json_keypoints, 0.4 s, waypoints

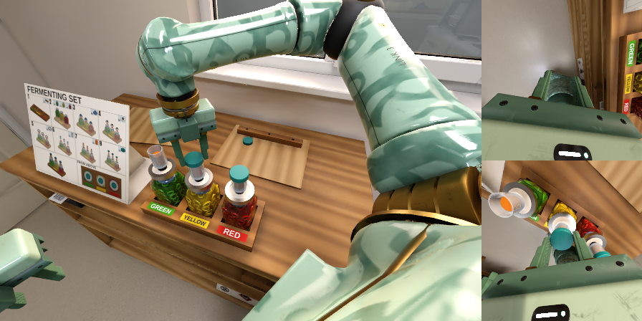R 449 -168 222, -1 0 -100, -25 -97 0, 42. L 403 149 168, 17 2 -98, 9 -100 0, 40. Base. Head -40 45. Camera 143 -52 519, 54 -45 -71, -64 -77 0
{"right": {"points": [449.6, -168.6, 341.7, 456.5, -138.4, 221.8, 440.9, -198.3, 221.7]}, "left": {"points": [382.1, 147.2, 286.5, 405.6, 119.0, 168.3, 400.1, 179.1, 168.3]}, "base": [0.0, 0.0, 0.000], "head": [-0.697, 0.787]}

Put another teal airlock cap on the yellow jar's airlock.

{"right": {"points": [449.7, -169.2, 340.2, 458.0, -134.1, 220.2, 439.8, -203.7, 220.2]}, "base": [0.2, 0.0, 0.000]}
